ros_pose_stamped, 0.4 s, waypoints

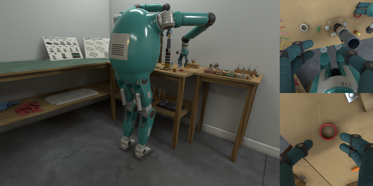R 419 -215 837, 0 -1 -100, 50 87 -1, 51, tips 0 -35 146, 12 33 147, -12 34 147. L 390 -8 1106, 1 -1 -100, -28 -96 1, 49, tips 0 34 146, 12 -32 147, -12 -32 147. Base. Camera -1064 -870 1074, 75 58 -32, 63 -78 3
right_pose: {position: {x: 0.4190, y: -0.2149, z: 0.8374}, orientation: {x: -0.259, y: -0.966, z: 0.004, w: 0.001}}
right_gripper: {position: 0.0514}
right_thumb: {thumb_x: 0.0000, thumb_y: -0.0349, thumb_z: 0.1455}
right_index: {index_x: 0.0115, index_y: 0.0335, index_z: 0.1469}
right_middle: {middle_x: -0.0115, middle_y: 0.0337, middle_z: 0.1467}
left_pose: {position: {x: 0.3897, y: -0.0075, z: 1.1057}, orientation: {x: 0.990, y: -0.140, z: 0.006, w: 0.005}}
left_gripper: {position: 0.0493}
left_thumb: {thumb_x: 0.0000, thumb_y: 0.0340, thumb_z: 0.1457}
left_index: {index_x: 0.0115, index_y: -0.0325, index_z: 0.1467}
left_middle: {middle_x: -0.0115, middle_y: -0.0324, middle_z: 0.1467}
base: {forward: 0.0000, left: 0.0000, turn_left: 0.000}

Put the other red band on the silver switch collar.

right_pose: {position: {x: 0.4149, y: -0.2126, z: 0.8234}, orientation: {x: -0.257, y: -0.966, z: 0.004, w: 0.004}}
right_gripper: {position: 0.0515}
right_thumb: {thumb_x: 0.0000, thumb_y: -0.0350, thumb_z: 0.1455}
right_index: {index_x: 0.0115, index_y: 0.0336, index_z: 0.1469}
right_middle: {middle_x: -0.0115, middle_y: 0.0338, middle_z: 0.1466}
left_pose: {position: {x: 0.4085, y: 0.0820, z: 1.0842}, orientation: {x: 0.998, y: -0.056, z: 0.007, w: 0.000}}
left_gripper: {position: 0.0502}
left_thumb: {thumb_x: 0.0000, thumb_y: 0.0346, thumb_z: 0.1458}
left_index: {index_x: 0.0115, index_y: -0.0328, index_z: 0.1467}
left_middle: {middle_x: -0.0115, middle_y: -0.0328, middle_z: 0.1467}
base: {forward: -0.0001, left: 0.0000, turn_left: 0.000}
